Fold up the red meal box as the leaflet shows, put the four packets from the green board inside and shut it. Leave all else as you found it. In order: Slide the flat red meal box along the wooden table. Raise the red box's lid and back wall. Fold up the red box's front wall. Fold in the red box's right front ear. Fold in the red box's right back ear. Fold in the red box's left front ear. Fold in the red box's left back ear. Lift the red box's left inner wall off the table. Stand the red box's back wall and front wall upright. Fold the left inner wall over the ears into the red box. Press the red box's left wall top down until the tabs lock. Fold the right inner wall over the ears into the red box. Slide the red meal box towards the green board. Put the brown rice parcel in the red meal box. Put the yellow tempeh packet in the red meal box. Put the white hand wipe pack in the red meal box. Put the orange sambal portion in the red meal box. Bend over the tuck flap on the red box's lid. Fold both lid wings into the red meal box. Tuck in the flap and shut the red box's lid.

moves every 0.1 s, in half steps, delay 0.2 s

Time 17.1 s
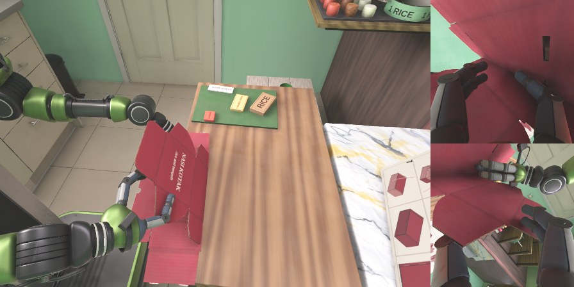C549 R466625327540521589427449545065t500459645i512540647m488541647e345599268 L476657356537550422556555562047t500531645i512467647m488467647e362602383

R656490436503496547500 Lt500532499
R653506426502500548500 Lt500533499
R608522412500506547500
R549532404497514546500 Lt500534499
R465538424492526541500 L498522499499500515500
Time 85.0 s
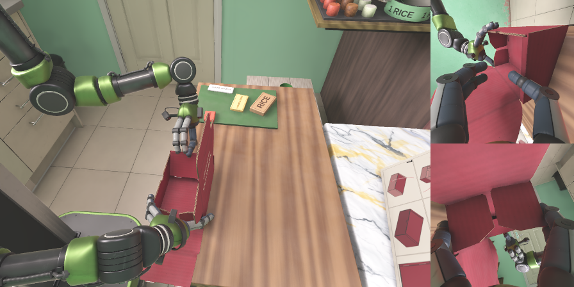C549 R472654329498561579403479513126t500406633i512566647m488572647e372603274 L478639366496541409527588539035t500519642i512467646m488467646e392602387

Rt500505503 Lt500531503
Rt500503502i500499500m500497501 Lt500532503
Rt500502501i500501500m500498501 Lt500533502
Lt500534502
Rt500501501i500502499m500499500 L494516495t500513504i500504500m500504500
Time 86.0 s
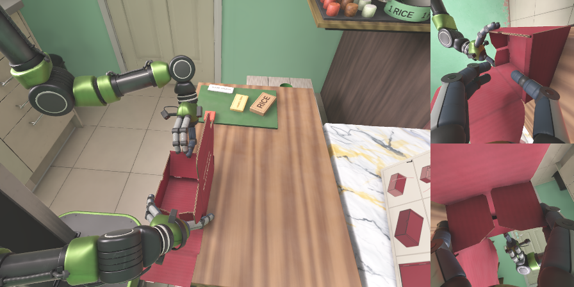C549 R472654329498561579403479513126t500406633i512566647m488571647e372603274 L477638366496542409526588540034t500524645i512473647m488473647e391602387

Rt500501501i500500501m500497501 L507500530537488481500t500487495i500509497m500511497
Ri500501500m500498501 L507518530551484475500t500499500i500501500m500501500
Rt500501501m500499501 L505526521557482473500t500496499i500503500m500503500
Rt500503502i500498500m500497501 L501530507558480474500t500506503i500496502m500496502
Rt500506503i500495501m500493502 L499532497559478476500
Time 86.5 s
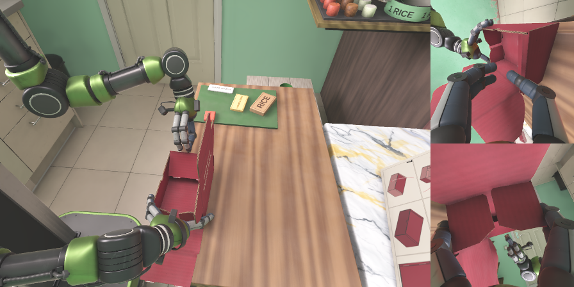C549 R472654329498562579403479513126t500406633i512566647m488572647e372603274 L478637369505556417529579555014t500515643i512484645m488484645e386603385

Rt500510505i500492501m500489503 L497530492561476477500
Rt500509505m500491503 L497528487560476479500m500499500
Rt500505503i500497501m500494502 L498524486560476479500t500501500
Rt500502502i500499501m500496502 L498524486559474481500
Rt500501501i500500501m500497501 L499526484556476484500
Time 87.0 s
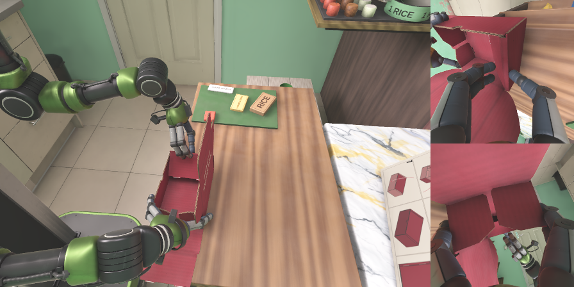C549 R472654329498561579403479513126t500409634i512564647m488570647e372603274 L479644369527582450528543586023t500521646i512480647m488480647e373603384

Rt500501501m500498501 L498528486549478487500
Rt500501501i500501500 L499530488536484491500
Rm500498501 L499530493522490496500
Ri500499500m500496501 L500532496512494499500
Rm500496501 L499534497
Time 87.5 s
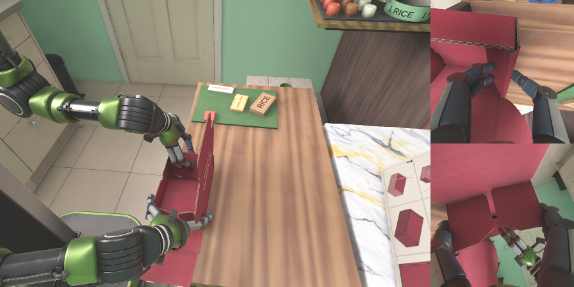C549 R472654329498561579403479513126t500407634i512565648m488571647e372603274 L479650367541590489516505599025t500522646i512480647m488480647e372603386

Ri500499500m500497501 L500534500t500498499i500501500
Rm500499501 L498532499
Rm500497501 L498522499
Rm500497501 L498512499t500498499
Rm500497501
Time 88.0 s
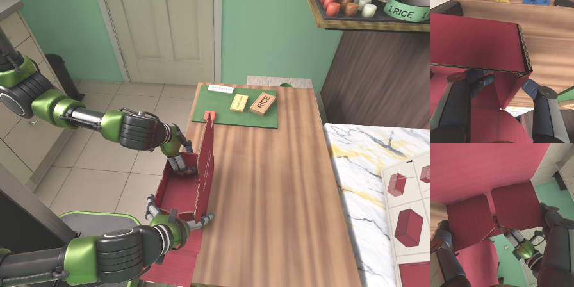C549 R472654329498562579403479513126t500407634i512565647m488572647e372603274 L479657367542591495513500599025t500522645i512479647m488480647e374603386

Rt500501501m500499501 Lt500497500
Ri500501500 Li500501499
hold
Rt500504503i500498501m500494502 L499502502498502499500t500501500i500501500m500505500
Rt500508504i500493501m500490502 L498502504494504499500i500500501
Rt500511506i500490502m500487504 L499502506491504500500
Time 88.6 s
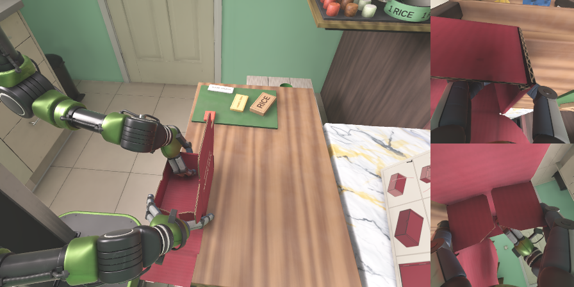C549 R472654329498561579403479513126t500406633i512566647m488573647e372603274 L479658367542591494513500599025t500522646i512480646m488480647e374603386

Rt500507504i500494501m500492503 L501502507487506503500t500499500i500501500m500501500
Rt500503502i500498501m500495502 L500500509486506502500t500487496i500510497m500509497
Rt500501501i500499500m500496501 L500500509483508503500t500475489i500519492m500518492
Rt500501500i500501500m500497501 L498498508486506502500t500470484i500524489m500524489
Rt500501500m500497501 Lt500475486m500518491
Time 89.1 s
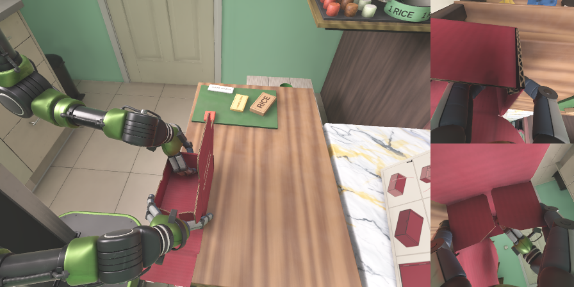C549 R472654329498561579403479513126t500409635i512564648m488571647e372603274 L479659368541591488516505599024t500522646i512480647m488483647e372603386

Rt500501501m500498501 Lt500477488i500514494m500517492
Rm500498501 Lm500518492
Rt500501501
L499498497i500515494
Ri500500499m500498501
hold
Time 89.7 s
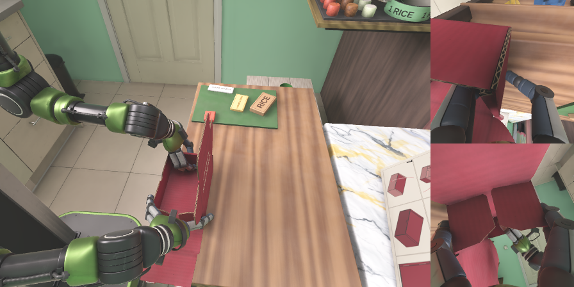C549 R472654329497561579403479513126t500407634i512566647m488572647e372603274 L479659369539590480519513597003t500512642i512492643m488492644e371603386

Ri500499500m500497501
Ri500500501m500497501
Ri500500501m500498501
Rt500501500i500499500m500499500
Rt500499499i500500499m500501500 Li500515492
Rt500497498i500502499m500502499
Rt500496498i500504500m500504499
Rt500494497i500505500m500505498
Rt500491494i500517494m500517489
Rt500494495i500522488
hold
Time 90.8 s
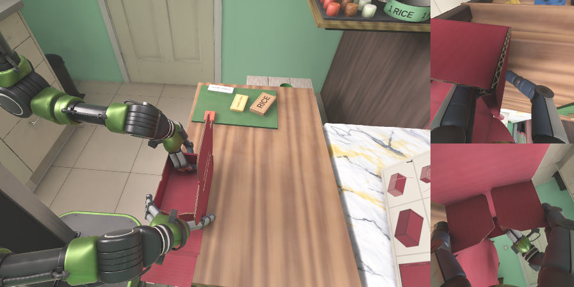C549 R472655329498561579403479513126t500402631i512571646m488578645e372603274 L479659369539590480519513597003t500512642i512492643m488492644e371603386

Rt500501501 Lt500478489i500516492
Rt500503502
Rt500505503
Rt500507505
Rt500506504
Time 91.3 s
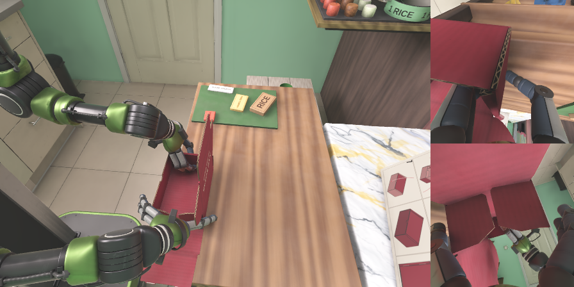C549 R472655329498561579403479513126t500399628i512592635m488592635e372603274 L479659369539590480519513597003t500512642i512491643m488492644e371603386

R499498497
R494494486500506500500t500503502
R490490470500512500500
R484486452500518500500
R484484440500522500500 Lt500479489i500517491
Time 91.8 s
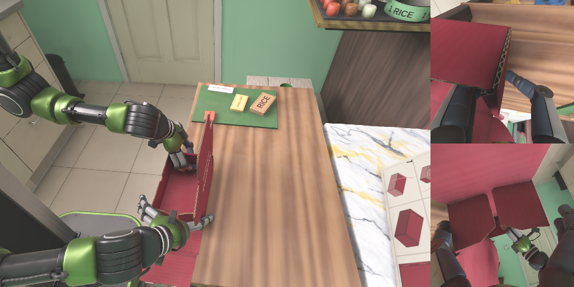C549 R472654328499561579403479515126t500407633i512592634m488592635e372603274 L479659369539590480519513597003t500512642i512492643m488491644e371603386

R484484440500522500500
R485486450500520500500
R490492468
hold
R498498495
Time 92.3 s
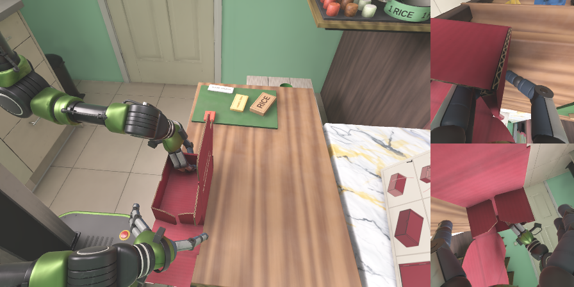C549 R469651317510561578406479529126t500407634i512592634m488592635e362603273 L479659369540590480519513597003t500512642i512492643m488491644e371603386

hold
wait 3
R498496499
R496496498
hold
hold
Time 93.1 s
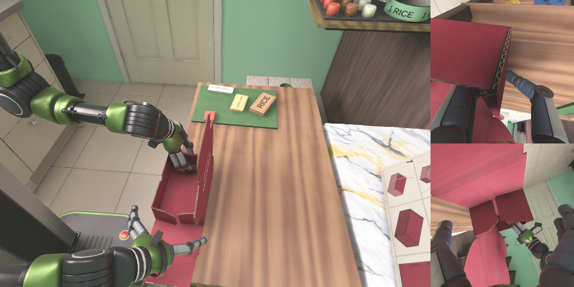C549 R469651316511562578407479530126t500407634i512592634m488592635e361602273 L479659369539590480519513597003t500512642i512492643m488491644e371603386

hold
R495486488500516500500t500505503i500496503m500496503 Lt500481491i500516491m500516492
R492474476501532503500t500513509i500488509m500488509 Lt500485494i500514493m500514494
R485458463504546513500 Lt500487495i500512494m500512495
R483450460509552527500t500511507i500488508m500488508 Lt500488495i500511494m500510495
R480450460512552542500t500511505i500487506m500486506 Lt500489496i500510495m500509496
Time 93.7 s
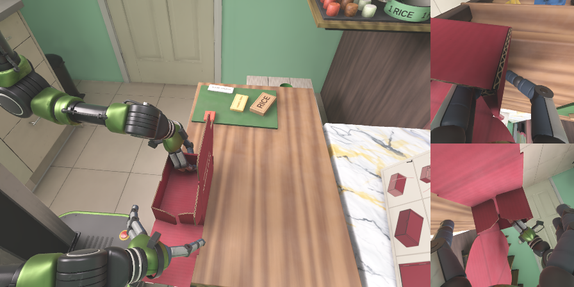C549 R469649314516562577409479536126t500412637i512589637m488589637e358602273 L479659369539590480519513597003t500512643i512492643m488492644e371603386

R480454465516550553500t500512503i500487504m500486504 Lt500490496i500509495
R480458469518544561500i500488502m500488502 L500498500498502499500t500491497m500508497
R481460472521540565500t500513501i500489501m500488501 L499498502496504500500t500489496i500510495m500509496
R479460476523538566500t500512500i500488500m500488500 L497498501491504500500t500490497
R480460478523536566500t500512500i500488500m500489500 L497498501488506501500
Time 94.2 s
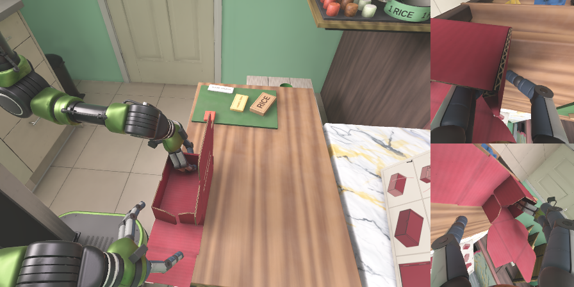C549 R465640307526562574433456560126t500428645i512571646m488570647e354601273 L479659369540590481519513597004t500513643i512491643m488491645e371603386

R483458489523536566500t500511500i500488500m500489500 L497496501488506501500
R489458503524534562500t500511500i500488500m500489500 L497496501487508503500
R506462537517526549500t500511500i500488500m500489500 L498498504486506502500m500510496
R522468572512516533500t500511500i500488500m500489500 L499498502486506502500
R536472597t500511500i500488500m500488500 L498498504488506501500
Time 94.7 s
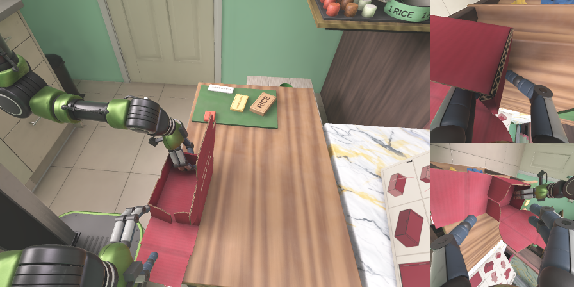C549 R462631303519559578484423562088t500447646i512552647m488552647e364603274 L479659369538588473523520595004t500513644i512491643m488491645e370603386

R541476609t500512500i500488500m500488500 L497498501491506500500
R544478610t500502500i500498500m500498500
R544480612t500508498i500493499m500494499
R542484611501502498500t500502500i500499500m500499500
R542490611499506497500t500509498i500493499m500493499
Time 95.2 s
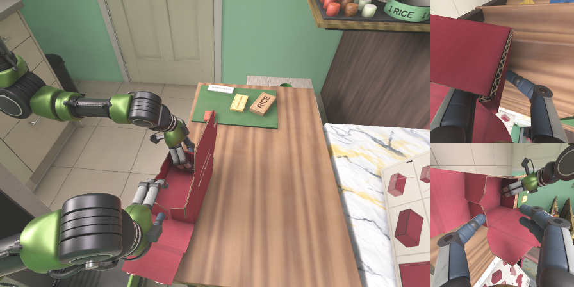C549 R468626321516558580500419558057t500462646i512536647m488537647e377603274 L479659369536586464527527592004t500512644i512491643m488490646e369602385

R539498612497510496500t500501500i500499500m500498500
R539504612495512493500t500506500i500496500m500495500
R536508613495512493500t500498501i500501500m500500501
R536510613493514492500i500501501
R535514612495514493500m500501500
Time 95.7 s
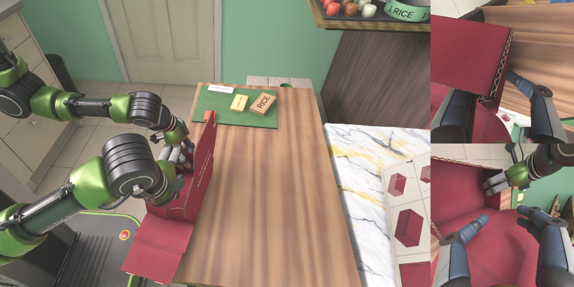C549 R478625344520559578502420560048t500468645i512532646m488533646e389601281 L479659369536586464527527592004t500512644i512491643m488490646e369602385

R533520607495514493500
R527530588496510494500
R516536565
R506530537
R501516516
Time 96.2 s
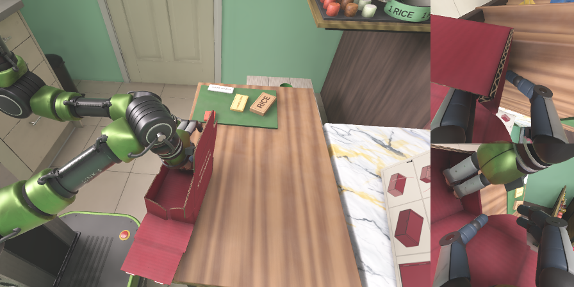C549 R485629367530561574503422563050t500466645i512533647m488532647e398597291 L479659369536586464527527592004t500512644i512491643m488490646e369602385

hold
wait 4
R499498497
L499496497499500502500
hold
hold
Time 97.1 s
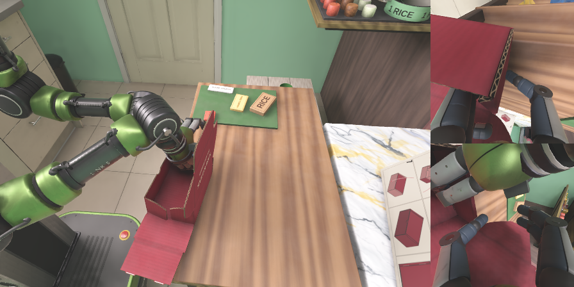C549 R487633371531561573503422563050t500466645i512533647m488533647e399596293 L479659369536586464527527592004t500512644i512491643m488490646e369602385

L498498499
hold
hold
R499502497 L498500499508496497500
R500504496 L499500497515492497500
R500506496 L498500495522490496500
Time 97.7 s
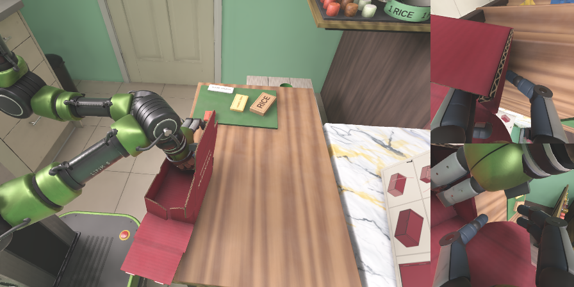C549 R487633371531561573503422563050t500466645i512533647m488533647e399596293 L479659369535586464527528592004t500512644i512491643m488490646e369602385

R500508496 L500500496520490497500
R499516497 L499500497514492498500t500491497i500509496m500511495
R499524497
R497530496
R497530496
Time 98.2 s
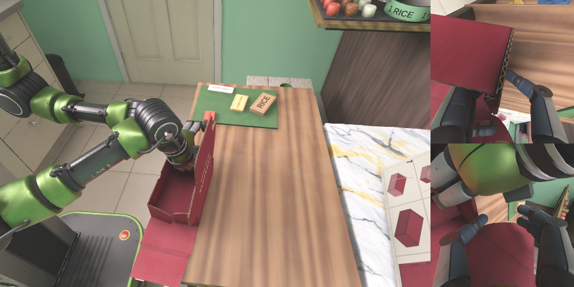C549 R487635371531561573503422563050t500466645i512533647m488533647e399597293 L479659369539589477521515597004t500513644i512491643m488490645e370603386

R497530496
R498532495t500494501
R500528496t500490502 Lt500489496i500510496m500511496
Rt500485503
Rt500480504
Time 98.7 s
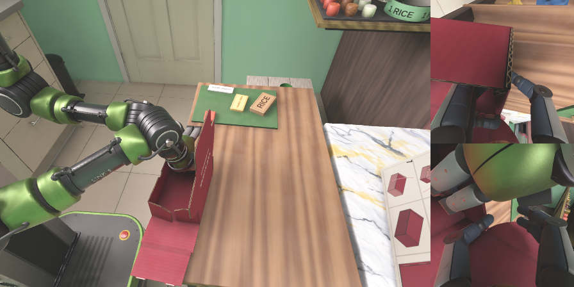C549 R487639370532560573503422563038t500478643i512533647m488533647e399597292 L479659369539589478521515597004t500513644i512492644m488492645e370603386

Rt500476505
Rt500473504 Lt500487495i500510495
Rt500470504
Rt500467504
Rt500465503
Rt500463503
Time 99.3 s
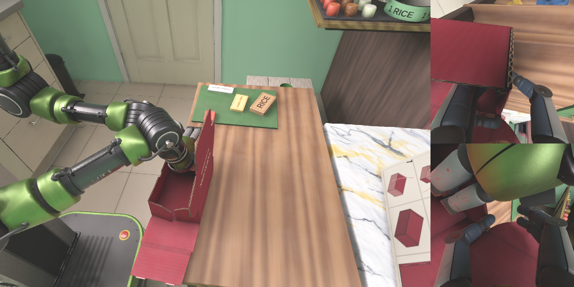C549 R487639370532560573503422563037t500479643i512533647m488533647e399597292 L479659369539589478521515597004t500513645i512492644m488492646e371603386

Rt500461502
R499522497t500460501
Rt500459500
R499526497t500459499
Rt500460499 Lt500490496i500508496m500509496
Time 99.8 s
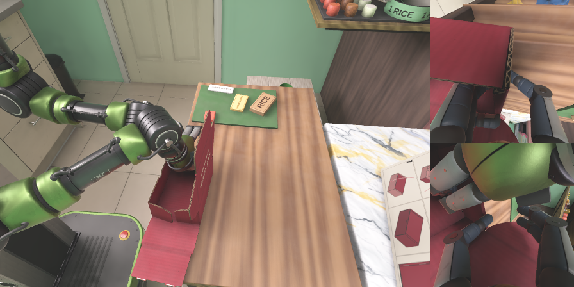C549 R487638370532560573503422563041t500475644i512533647m488533647e399597292 L479659368539589478521515597004t500513645i512492644m488492646e371603386

Lt500496499i500503499m500504499
Lt500501500i500499500m500499500
R499534497t500462499 L500498500t500502500i500499500m500499500
R500540496
R499544493
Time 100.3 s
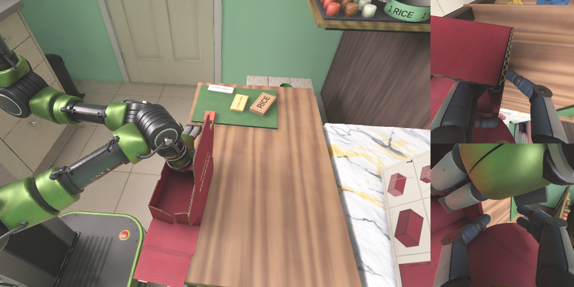C549 R487638370532561573503422563045t500471644i512533647m488533647e399597293 L479659368539589478521515597006t500514645i512491645m488491647e371603386

R500546491
R499546493 Lm500501499
Lt500499500
hold
Lt500498499i500501499m500501499
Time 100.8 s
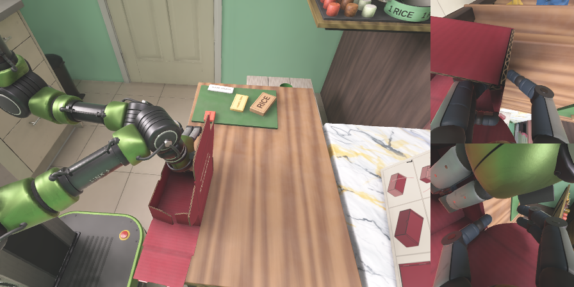C549 R487638370532560573503422563042t500474643i512533647m488533647e399597292 L478659368539589478521515597009t500516645i512490645m488490647e371603386

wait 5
L504502502i500501499m500502499
L508504502
hold
hold
Lt500499500
Lm500502500
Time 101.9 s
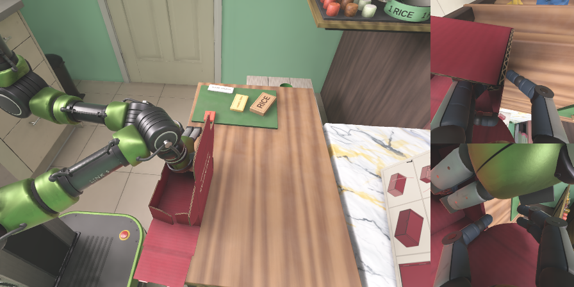C549 R487639370532560573503422563041t500475643i512533647m488533647e399597292 L479659368539589478521515597008t500515644i512490644m488489646e371603386

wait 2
R497524496 Lt500502500i500499500m500500499
R499510497 Lt500503500
R497494496 L502504501503500499500i500499500
R498484495 L498504499505500498500t500500501
R497484489 L495504497t500499500m500501500
R497488487 L495504497504498500500
Rt500477497
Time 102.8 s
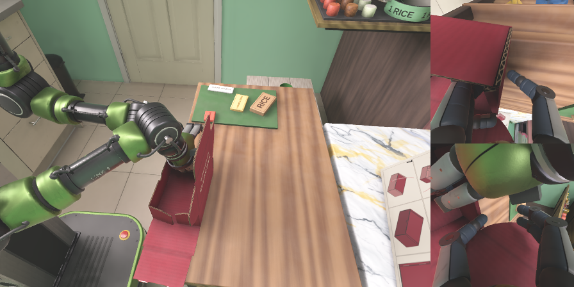C549 R487636370532560573503422563053t500463646i512533647m488533647e399597292 L479659369539589479521514597012t500517645i512488644m488488646e371603386

Rt500515501 Lm500499500
R496494500t500527502 Li500499501m500496501
Rt500527502
Rt500516500
R498500499 Lm500498500
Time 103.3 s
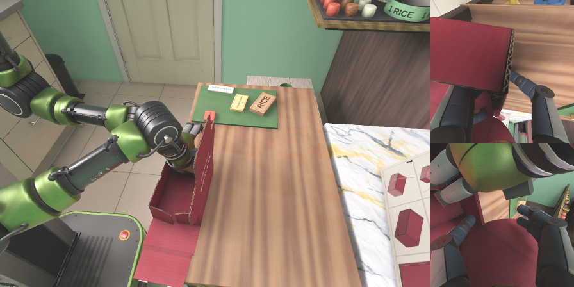C549 R487634369531561573503422563066t500450646i512533647m488533647e399597292 L479660368539590481520512597011t500516645i512488644m488488646e370603386

Lt500501501i500498501
Li500497501
R498502499 L496498498m500499500
L495498497t500501500i500498501
hold
L496498498i500499501
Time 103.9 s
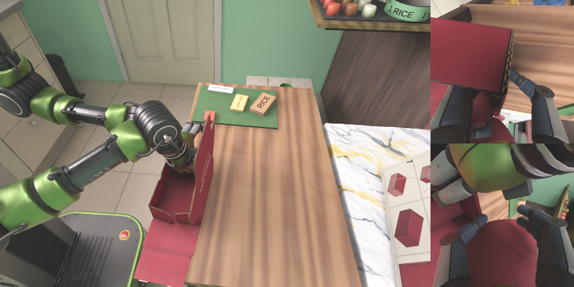C549 R487634369531561573503422563050t500466646i512533647m488533647e398597292 L479660368539590481520512597016t500517645i512485646m488484646e370603386

hold
hold
L497498501498504499500t500498500i500503500m500502500
L499498502496506500500t500496500i500505500m500504500
Lt500496500i500505500m500504500
R498500499 L500498500498504499500t500495500i500505500m500504500
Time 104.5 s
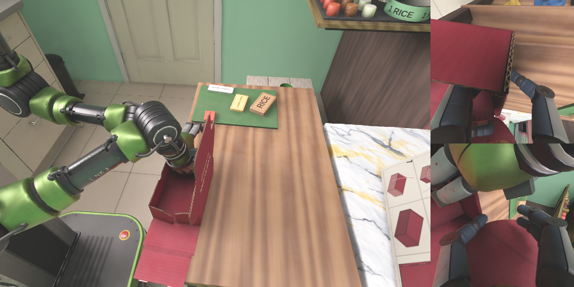C549 R487635369531561573503422563050t500466646i512533647m488533647e398597292 L478660368539590480520512597017t500518645i512484647m488484646e370603386

R498506499 Lt500495500i500506500m500504500
R498514499 Lt500498500i500506500m500504500
R498524499 Li500502499m500501500
R498530499 Lt500492496i500506497m500505498
R498534499 L498500499t500483492i500512494m500511495
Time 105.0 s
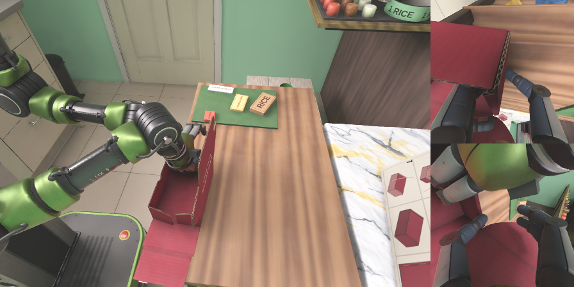C549 R487636369531561573503422563050t500466646i512533647m488533647e398597292 L478659368539589478523514596007t500513646i512490648m488489647e369602386

R497536496 Lt500478489i500516492m500515493
R496532498t500491501 Lt500479489m500513494
Rt500486503
R495518497t500481504
Rt500477504
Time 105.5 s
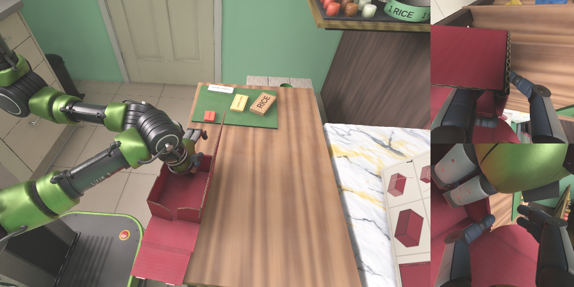C549 R487640369532560573503422563036t500480642i512533647m488533647e398597292 L478660369539589478523513596003t500512645i512491646m488492646e369602386

Rt500474504
Rt500471504
Rt500468504
Rt500466504
Rt500464503
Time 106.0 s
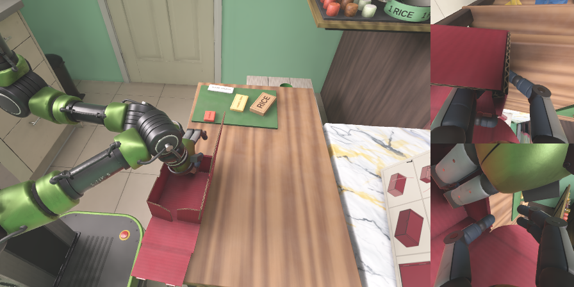C549 R487640369532560573503422563037t500479642i512533647m488533647e398597291 L478660369539589478523513596003t500512645i512491646m488491646e370602386

Rt500462503
Rt500461502
Rt500460501
Rt500460500
Rt500459499
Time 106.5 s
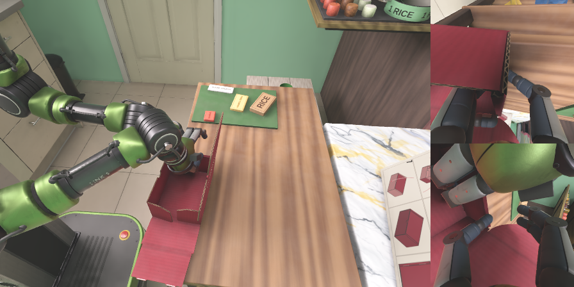C549 R487639369532560573503422562041t500475644i512533647m488533647e398597292 L478660369539589478523513596003t500512645i512491646m488491646e370602386

hold
hold
hold
hold
R497532501
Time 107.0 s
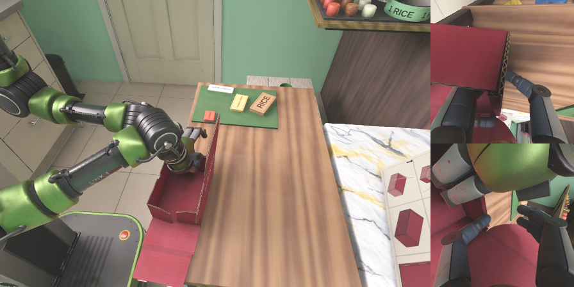C549 R487638369532560573503422563045t500471644i512533647m488533647e398597292 L478660369539589478523513596003t500512645i512491646m488491646e370602386

R498534504 Lt500483492i500513494m500511495
R499538506 Lt500485493i500512495m500510496
R499542506 Lt500486494i500511495m500508496
Lt500487495i500510496m500507497
Li500509496m500506497
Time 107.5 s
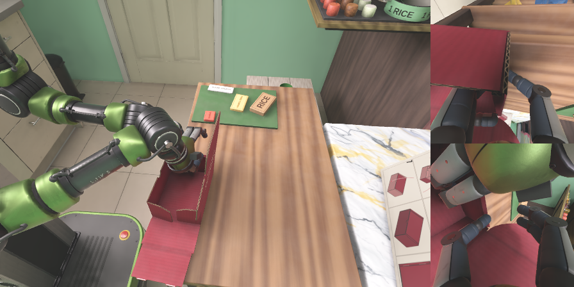C549 R487639370532560573503422563044t500472644i512533647m488533647e399597292 L478660369539589478523513596004t500512645i512491646m488491646e370602386

Lt500487495m500505498
Li500508496m500504498
Li500508497
Lt500487495
Li500507497
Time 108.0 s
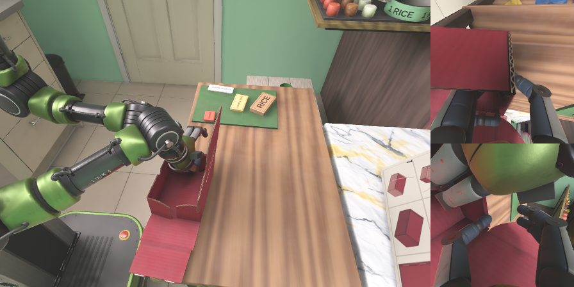C549 R487639370532560573502422563043t500473643i512533647m488533647e399597292 L478659369539589478523513596005t500513646i512491646m488492646e370602386

Lm500503499
R496528495 Lt500494497i500504498m500502499
R496514495 Lt500500499i500501500m500500501
R496498495 Lt500502500i500498500m500499500
R496484495 Lt500503500i500497500m500497500
R496480498 Lt500503500i500496500m500496499
R498484499 Lt500504500i500494500m500494500
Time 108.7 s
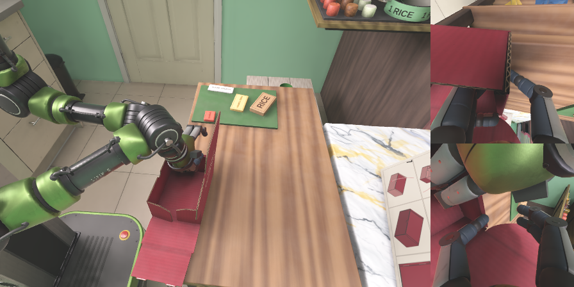C549 R487637370532560573503422563051t500465645i512533647m488533647e399597292 L478659368539589478523513596008t500515646i512490647m488490646e369603386

R498490499t500478498 Lt500502500m500495500
R500486500t500515501 Li500496500
R496490498t500527502 Lt500499500
Rt500527501
hold
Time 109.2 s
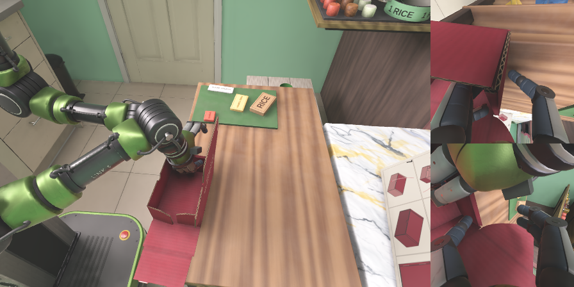C549 R487634370531561573504422563072t500444645i512533647m488533647e399597292 L479659368539589478523514596017t500519646i512484647m488484646e369603386

hold
R496476482500504500500t500503500 Lt500504500i500496500m500495501
R488456458 Lt500513500i500487500m500487501
R471448420504500502500 Lt500516500i500484500m500484500
R456458390506494505500 L498494499m500487500
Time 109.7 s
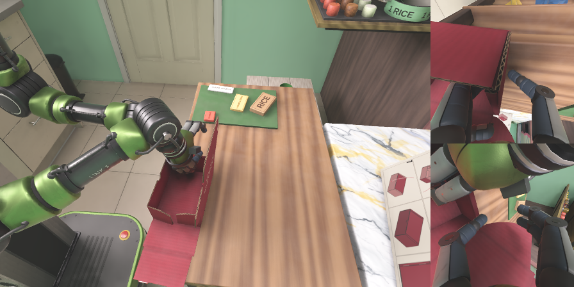C549 R487632369532561573504422563051t500465645i512533647m488533647e399597292 L478659368539589478523514596020t500520646i512482647m488482647e369602386

R447470367507488508500 L500470496503498499500
R441480360509484509500 L503442495
R438488358509484509500 L502422501490506506500
R435498359508486506500 L498414508470514514500
R433506360504490505500 L494418512456520520500
